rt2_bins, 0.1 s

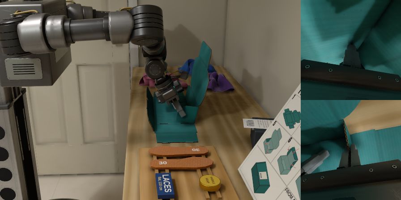R 579 -79 48, 50 -1 -87, -1 -100 0, 3. L 583 8 17, 44 -51 -74, 86 1 50, 0. Base. Camera 423 -1281 538, 3 94 -34, 100 -3 -1

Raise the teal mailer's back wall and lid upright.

0 126 128 125 128 124 128 247 128 128 128 128 128 128 255 128 128 128
